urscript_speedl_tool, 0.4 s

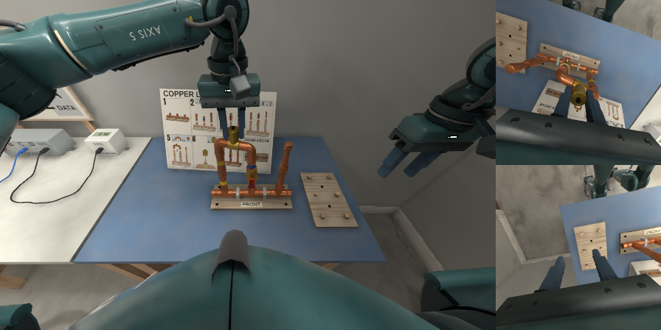R 326 267 241, -2 100 -1, -100 -2 -5, 52. L -34 226 323, 0 100 0, -100 0 -6, 26. Base. Head -4 46. Camera 502, 0 72 69, 100 0 0

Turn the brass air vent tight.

speedl(in_tool([0.000, 0.000, 0.000, 0.00, 0.00, 0.00]), a=5) # right
rq_move(135) # right
speedl(in_tool([0.001, 0.000, 0.000, -0.02, -0.01, 0.71]), a=5) # left
rq_move(255) # left
set_base([0.000, 0.000, 0.000])
set_head([0.00, 0.00])
